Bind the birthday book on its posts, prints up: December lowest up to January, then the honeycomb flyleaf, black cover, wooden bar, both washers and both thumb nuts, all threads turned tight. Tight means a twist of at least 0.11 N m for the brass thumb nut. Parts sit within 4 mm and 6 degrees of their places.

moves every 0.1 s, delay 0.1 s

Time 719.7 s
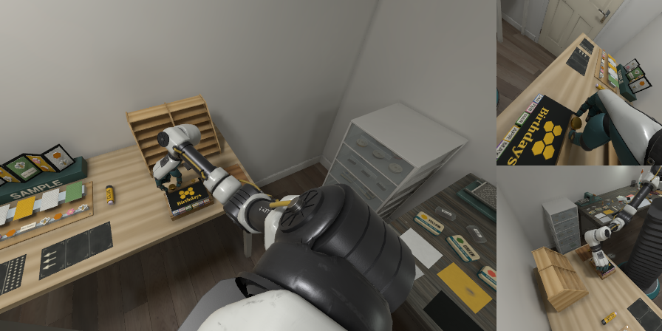C548 R428658365501600500417501444018t515523625i515570626m506543574r490540566l479539560e492610320 E445548

R500497498500464500500
R501497497500478500500
hold
hold
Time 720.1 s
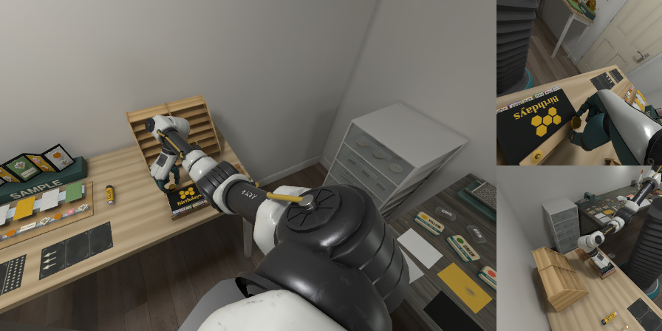C548 R428658365501600500446500416018t515523625i515570626m506543574r490540566l479539560e483601323 E445548

hold
hold
Rt500504500i500497500
R499498498500501500500t500506500i500494500
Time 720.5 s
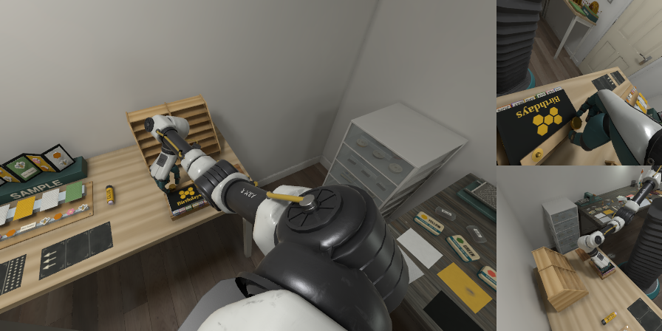C548 R428658365501600500446500416018t515523625i515570626m506543574r490540566l479539560e482601323 E445548

R500498498500503500500t500506500
R500498498500506500500t500506500i500494500
R501499499501515500500t500500499i500494500
R500499499501525500500t500504499i500496499
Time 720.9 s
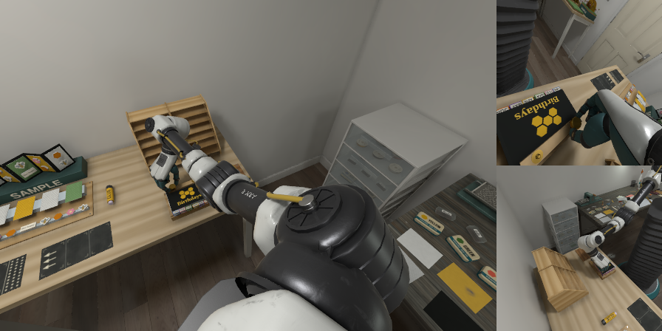C548 R428658365501600500441500419011t515528625i515564626m506543574r490540566l479539560e485604322 E445548

R501499498500537500500t501511497i501490497m500500498r500500498l500500498
R501498499500546500500t502519495i503484494m500500497r500500497l500500497
R501498499500553501500t502520493i503482493m500500497
R501498499500556501500t503520494i503481493m500500497r500500497l501500497
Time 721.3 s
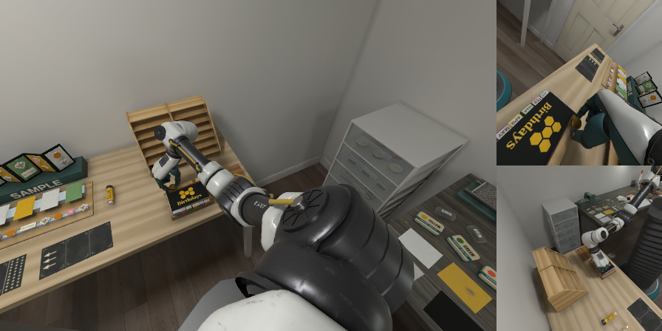C548 R428658365501600500409501459009t514529624i516563626m506544572r490540564l479539558e500617315 E445548

R500498498500557500500m500500497r500500497
R499498498500557500500m500500497l501501498
R499498498501557500500m500500497r500500497l500501498
R500498499501558500500
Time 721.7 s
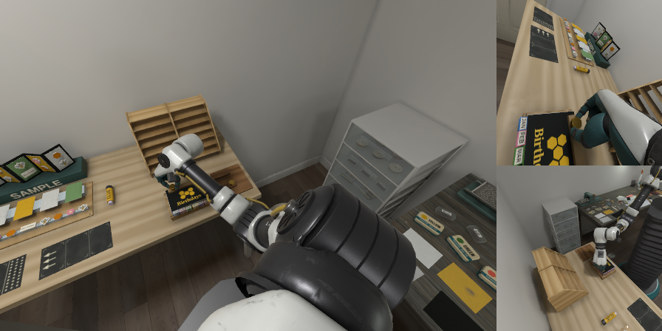C548 R428658365500600499410501543008t514530624i515563625m506544568r490540560l479540555e504627300 E445548

R500498499501557499500m500500497r500501497l500500498
R500498499500558499500
R499498498500558499500m500500497r500501498l500501498
R499498498500558499500
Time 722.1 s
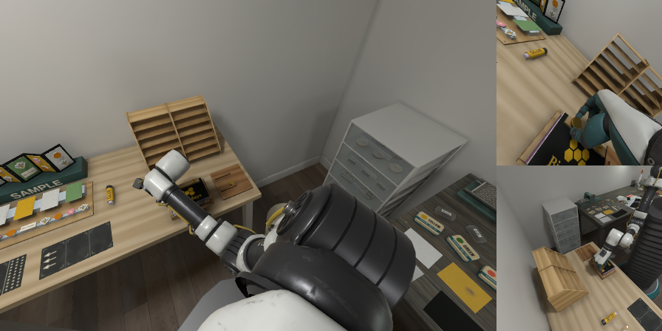C548 R428658365499600499457501590008t515530624i515563625m507544565r490541558l479540553e493628288 E445548

R499498498500557499500
R499498498500558499500m500501499r500501499l500501499
R499498498500557498500
R499498498500558498500
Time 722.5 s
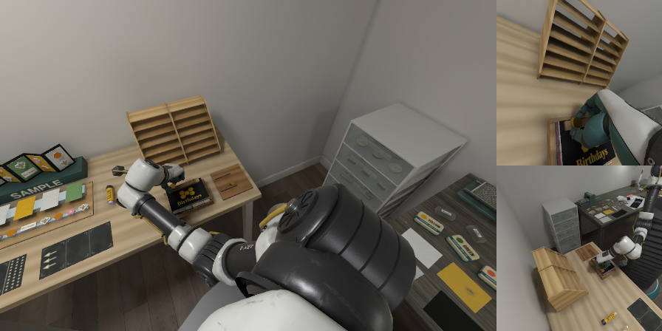C548 R428658365498600499533501594009t514530624i515563625m507544563r490542556l478542551e478620289 E445548

R499497498500555499500r499501499
R499497498499551499500
R499497498499541499500
R500497498499523499500
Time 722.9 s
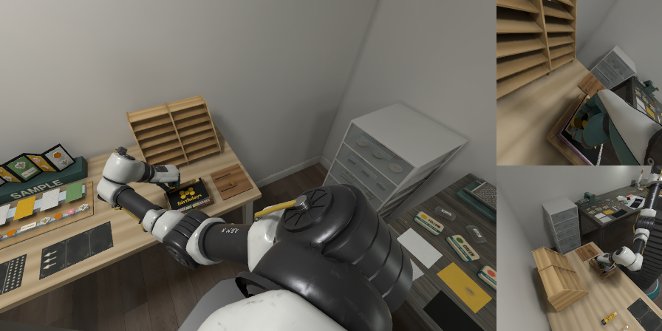C548 R428658365499600501587501550009t514530624i515563625m507545563r490542556l478542551e465605299 E445548

hold
R500497497499501500500
hold
Rt503515495i502485495
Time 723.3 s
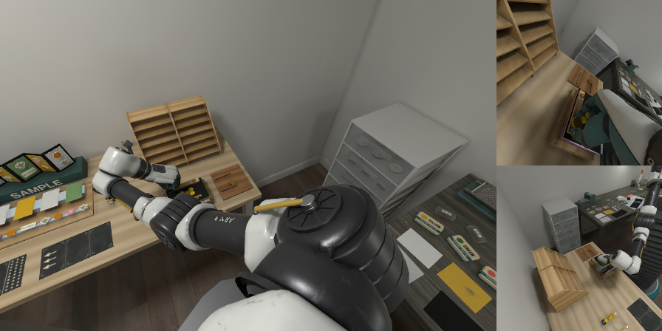C548 R428658365499600500592501538009t515530624i515563625m507545563r490542556l478542551e464602300 E445548

R499497498500497500500t501506499i501494499
R499497498500492500500t499499500i500501500
R500498498500480500500t499497500i500502500
R501498498500467500500t499495500i500504500
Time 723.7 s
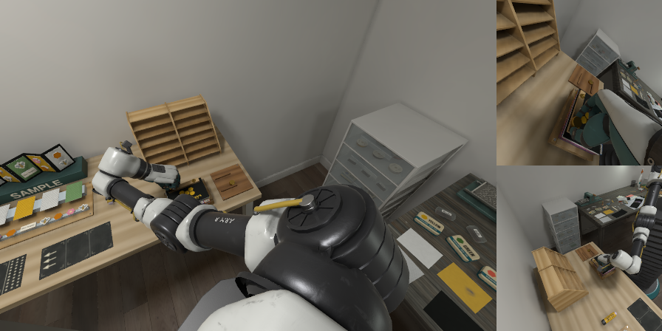C548 R428658365499600500589501545011t515529624i515566626m507545563r490542556l478542551e466606298 E445548

R501499498500456500500t500494500i500505500m500501503r500498503l500499501
R501498499500449500500i500504499m500500506r500498506l501498505
R501499499500445500500t501498500i500501500r500499505l500498504
R501498500501444500500m500500506r500500503l501499506
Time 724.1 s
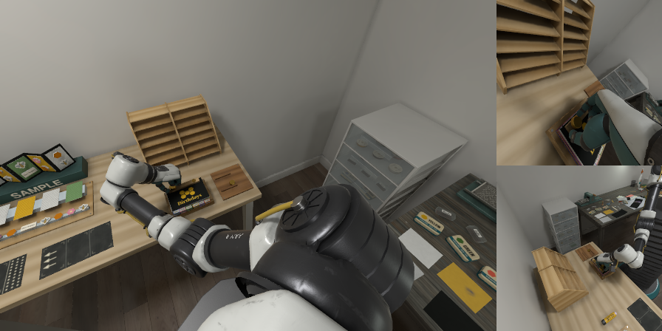C548 R428658365499600499539501592019t515524624i515571625m507545568r490541560l478540555e478620289 E445548

R501498500501445500500m500499503r500500502l501499504
R501498499501445500500m500500502r500500502l501499504
R500498499500444500500m499500502r500500502l500500502
R500498499500444500500r500500502l500500501
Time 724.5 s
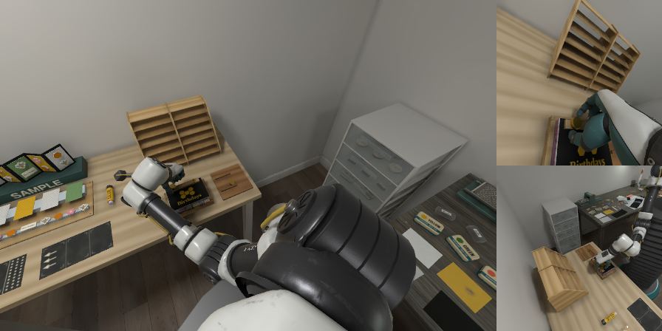C548 R428658365500600499475501597019t515523624i515570626m507544571r490541563l479539559e492627288 E445548

R500498500500444500500m500500502r500500502
R500499499500444500500r500500502
R500499499500444500500
R500498499499445500500m500499501
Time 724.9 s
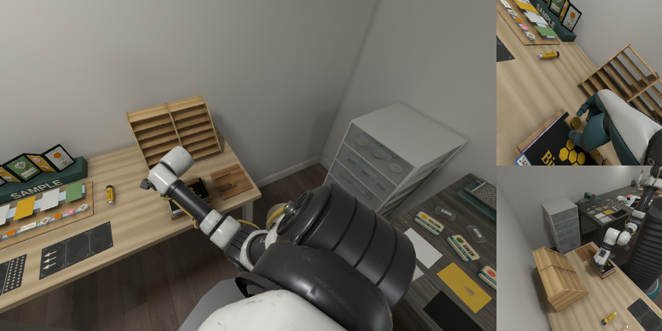C548 R428658365501600500410501544019t515523624i515570626m507544573r490540565l478539559e503627300 E445548

R500498499499445500500
R499498499499444500500
R499498499499444500500
R500498499499444500500
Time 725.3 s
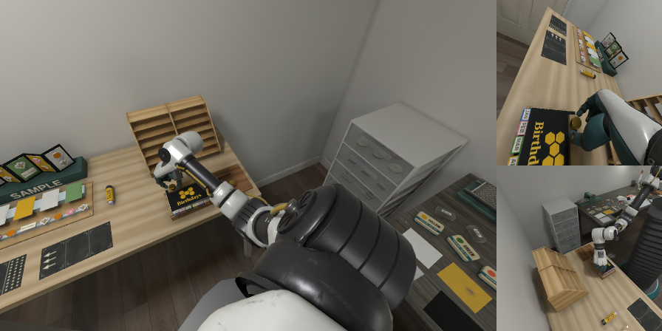C548 R427658365501600501402501481018t515523624i515570626m506543574r490541566l478539559e500618314 E445548

R500497498498449500500
R500497498499455500500
R500497498500463500500
R501497498500477500500
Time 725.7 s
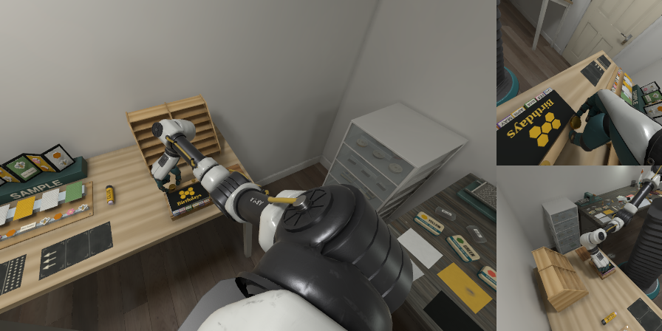C548 R428658365500600500439500421018t515523624i515570626m506543574r490541566l478539559e485603322 E445548

R501497498
R501498498500498500500
hold
hold
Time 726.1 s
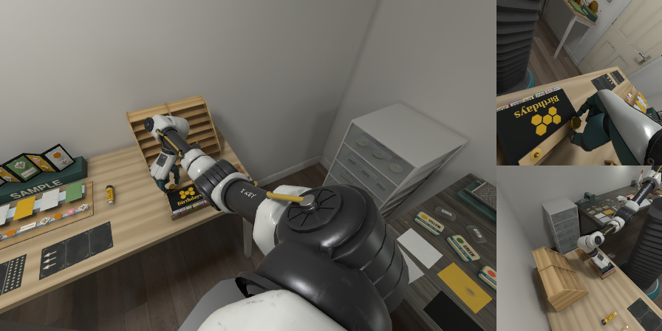C548 R428658365500600500446500416018t515523624i515570626m506543574r490541566l478539559e482600323 E445548

Rt500501500i500497500
Rt500505500i500493500
R500498499500502500500t500505500i500493500
R501498498500503500500t500505500i500492499
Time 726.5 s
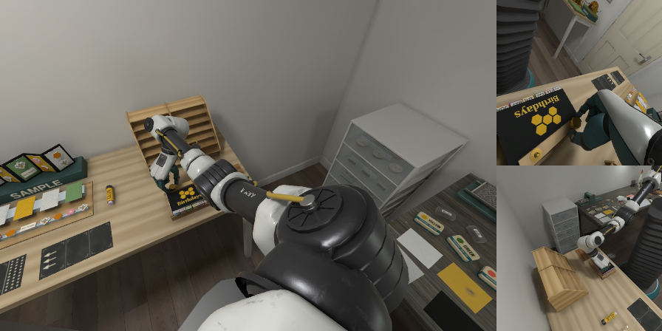C548 R427658365500600500445500416012t515527624i515565626m506543574r490541566l478539559e482600323 E445548

R501498498500506500500t500500499
R501499499501515500500t500505499i501492498
R502498499501525500500t501510498i502489497m500500497r500500497l501500497
R502498499500538500500t502512497i502488496
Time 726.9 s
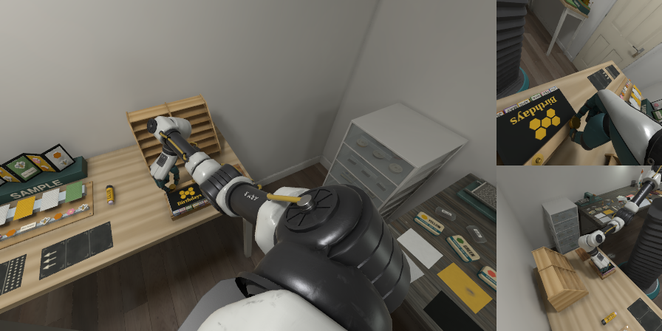C548 R428658365501600501431501428010t514528624i515562626m506543573r490541565l479539559e489607321 E445548

R502498499500547500500t503514496i502486495m500500497r500500497
R501499498500553500500t503516495i502484494m500500497r500500497l501501497
R501498498500555500500t504517495i503483494m500500497
R501498497500557500500t504517495i503482494m500500497r500500497
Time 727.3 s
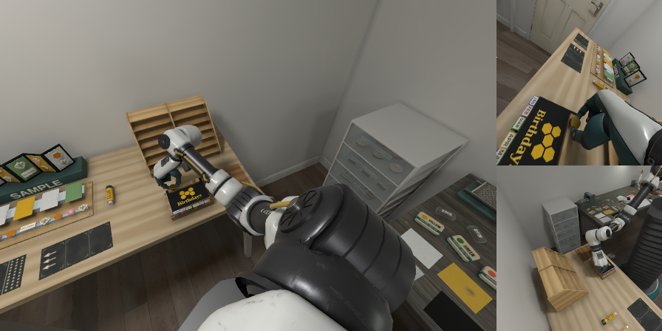C548 R428658365501600500401501487008t514529624i515562625m507544569r490540561l479540555e503620312 E445548

R501498497500557501500m500500497r500501497l500500498
R500499497501556500500m500500497l500500498
R500499497501556500500
R499499497500557500500m500500497r500501498l500501498
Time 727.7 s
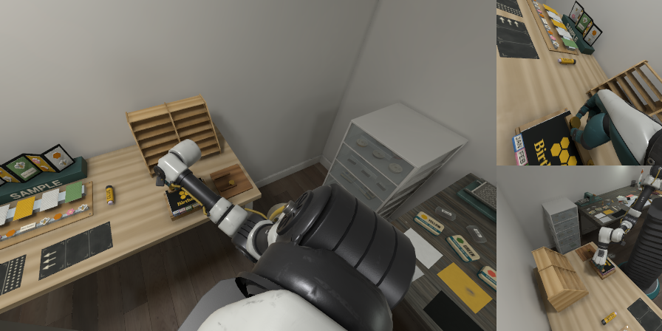C548 R428658365500600499425501567008t513529624i515562626m507544566r490541558l479540553e502628297 E445548

R500498497500556500500
R499498497500556499500
R499498497501556499500t505517495m500501499r500501499l500501499
R498498497501557499500
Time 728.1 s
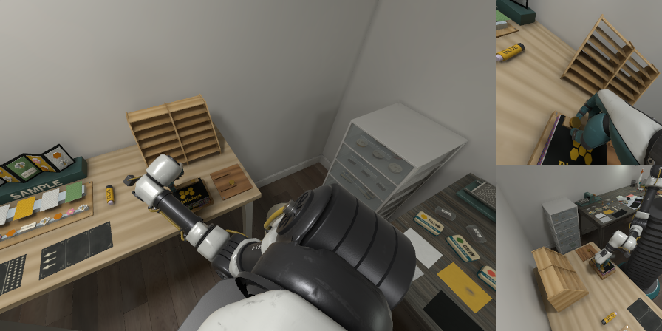C548 R429658365499600499482501598008t514529624i515561626m507544563r490542556l478541551e490627287 E445548

R498498497500557499500
R497498498500557499500
R497498498500556499500
R497498498500555499500
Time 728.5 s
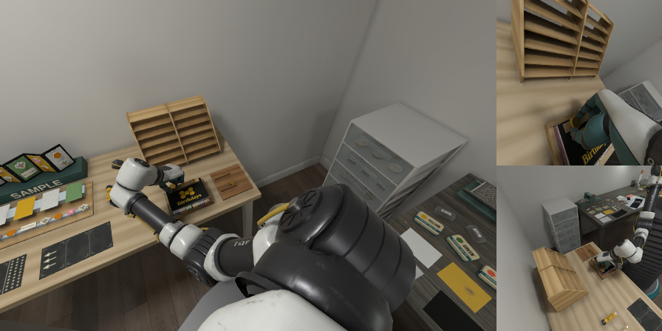C548 R429658365499600500555501583009t514529624i515562626m507545563r490543556l478542551e475617291 E445548

R497497498500553500500
R498497499500538499500
R499497499500519499500
Rt506517495
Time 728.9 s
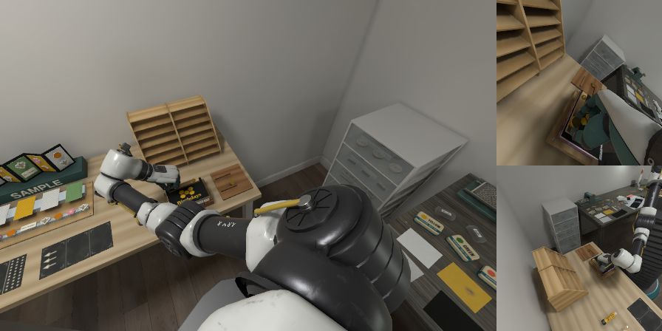C548 R429658365500600501589500545009t514529624i515562626m507545563r490543556l478542551e465605299 E445548

hold
R499498499
hold
hold
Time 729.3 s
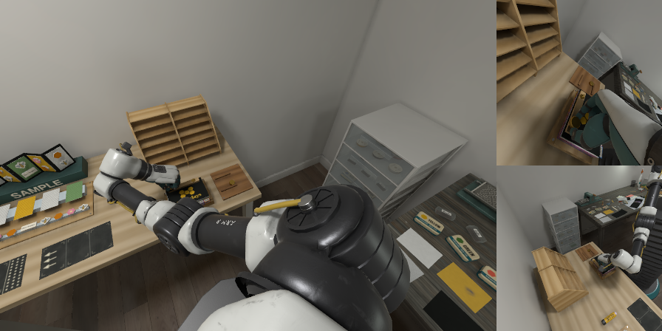C548 R429658365500600501590500544009t515529624i515562626m507545563r490543556l478542551e465605299 E445548

R500498499500500500500
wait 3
Rt504513497i502488496
R499498499t501504499i500496499
R499498500499499500500t500499500i500501500
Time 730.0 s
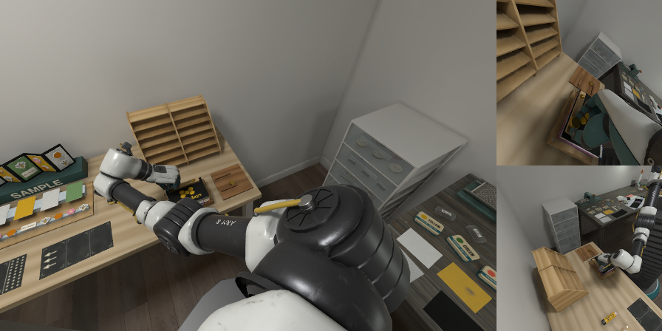C548 R429658365500600501590500544009t515529624i515561626m507545563r490543556l478542551e465605299 E445548

Rt500497500i500503500
R499497499t501495500i500506500m500500501
Rt501490500i500511499m500498504r500498503l500499501
Rt501493500m500499507r500498506l501498505
